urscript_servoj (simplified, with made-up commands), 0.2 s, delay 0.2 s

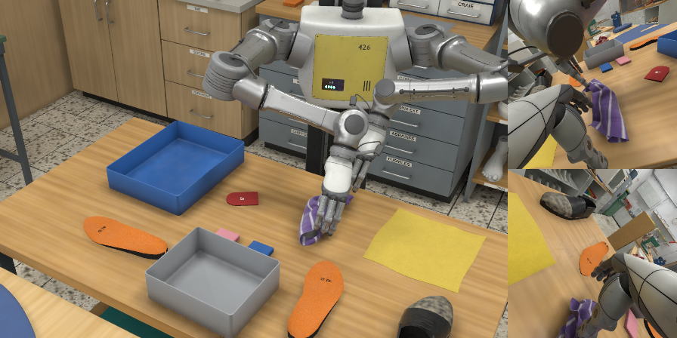R joints 92 39 -92 109 57 -86 97, 661 -50 78, -4 -21 -98, 99 -10 -2, 93, tips 10 -4 134, 24 106 135, 7 106 135, -12 106 131. L joints 88 50 -79 131 -127 69 -83, 468 7 77, -3 -22 -98, -96 26 -3, 93, tips 10 4 133, 25 -106 135, 7 -105 135, -12 -106 132. Torso joints 662. Base. Camera 1933 -122 1051, -83 -8 -55, -9 100 0
right: servoj([1.6144, 0.6726, -1.6125, 1.9108, 0.9986, -1.5041, 1.6941])
right: rq_move(26)
right: set_thumb([0.010, -0.004, 0.134])
right: set_index([0.024, 0.106, 0.135])
right: set_middle([0.007, 0.106, 0.135])
right: set_ring([-0.012, 0.106, 0.131])
left: servoj([1.5396, 0.8776, -1.3811, 2.2778, -2.2201, 1.2014, -1.4449])
left: rq_move(25)
left: set_thumb([0.010, 0.004, 0.133])
left: set_index([0.025, -0.106, 0.135])
left: set_middle([0.007, -0.105, 0.135])
left: set_ring([-0.012, -0.106, 0.132])
set_torso([0.662])
set_base([0.000, 0.000, 0.0000])

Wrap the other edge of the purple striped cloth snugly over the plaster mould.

right: servoj([1.5831, 0.7848, -1.6111, 1.9777, 0.9384, -1.2906, 1.4677])
right: rq_move(25)
right: set_thumb([0.009, -0.004, 0.133])
right: set_ring([-0.012, 0.107, 0.131])
left: servoj([1.5744, 0.7249, -1.3629, 2.2389, -2.1826, 1.5070, -1.1513])
left: rq_move(26)
left: set_thumb([0.010, 0.003, 0.134])
left: set_index([0.025, -0.106, 0.136])
set_torso([0.664])
set_base([0.000, 0.000, 0.0002])
